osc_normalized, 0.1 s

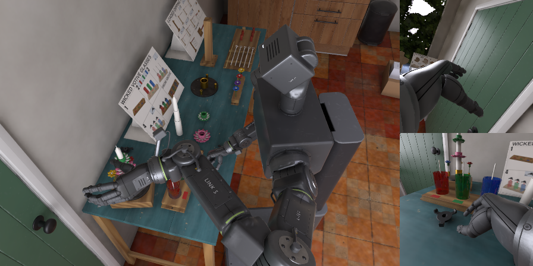R 282 -150 835, 32 58 -75, 94 -27 19, 15, tips 13 20 104, 13 58 105, 5 37 63, -8 34 56, -18 33 50. L 540 234 1449, 91 -33 -26, -39 -90 -21, 81, tips 13 10 103, 18 -89 104, 3 -89 105, -11 -90 102, -24 -88 86. Base. Camera 298 611 2066, 2 -62 -78, -100 3 -5

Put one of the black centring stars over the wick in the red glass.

[-0.003, 0.008, 0.016, -0.079, -0.053, 0.064, 0.64, 0.000, 0.000, 0.000, 0.000, 0.000, 0.000, 0.000, 0.000, 0.000, 0.000, 0.000, 0.000, 0.000, 0.000, 0.000, 0.000, 0.000, 0.000, 0.000, 0.000, 0.000, -1.00, 0.000, 0.000, 0.000, 0.000, 0.000, 0.000, 0.000, 0.000, 0.000, 0.000, 0.000, 0.000, 0.000, 0.000, 0.000, 0.000, 0.000, 0.000]
